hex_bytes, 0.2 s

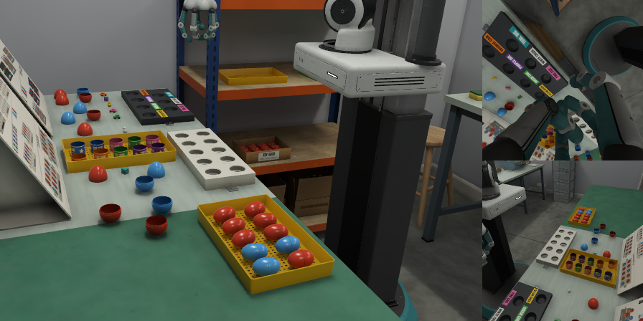R -119 282 1656, 0 100 0, 33 0 -94, 14, tips 0 28 100, 30 -10 147, 6 6 137, -6 6 137, -30 -10 147. Camera 527, 2 39 92, 100 -5 0

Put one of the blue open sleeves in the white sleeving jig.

800800800800800800F1F8008008008008008007C17B27A783F7B37A7800800800
